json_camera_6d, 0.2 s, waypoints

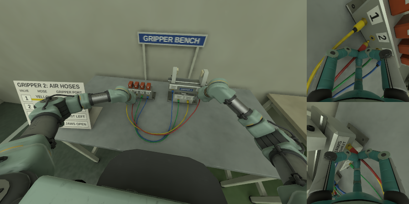R 315 -37 698, 10 10 99, -12 99 -9, 1, tips 0 -7 130, 9 3 135, -9 3 135. L -146 -15 794, 13 11 99, 17 -98 9, 1, tips 0 8 131, 8 -2 135, -9 -2 135. Base. Camera 612, 0 -69 -73
{"right": {"position": [0.315, -0.037, 0.698], "rotation": [0.988, 0.110, -0.108, -0.120, 0.989, -0.091], "gripper": 0.001, "thumb": [0.000, -0.007, 0.130], "index": [0.009, 0.003, 0.135], "middle": [-0.009, 0.003, 0.135]}, "left": {"position": [-0.146, -0.015, 0.794], "rotation": [-0.978, -0.155, 0.143, 0.169, -0.981, 0.091], "gripper": 0.001, "thumb": [0.000, 0.008, 0.131], "index": [0.008, -0.002, 0.135], "middle": [-0.009, -0.002, 0.135]}, "base": [0.000, 0.000, 0.000]}

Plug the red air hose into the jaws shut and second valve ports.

{"right": {"position": [0.316, -0.039, 0.701], "rotation": [0.988, 0.110, -0.107, -0.120, 0.989, -0.090], "gripper": 0.000, "thumb": [0.000, -0.003, 0.128], "index": [-0.007, -0.004, 0.122], "middle": [0.009, -0.004, 0.121]}, "left": {"position": [-0.146, -0.019, 0.799], "rotation": [-0.978, -0.155, 0.143, 0.169, -0.981, 0.092], "gripper": 0.000, "thumb": [0.000, 0.004, 0.128], "index": [-0.008, 0.004, 0.123], "middle": [0.007, 0.004, 0.123]}, "base": [0.000, 0.000, 0.000]}
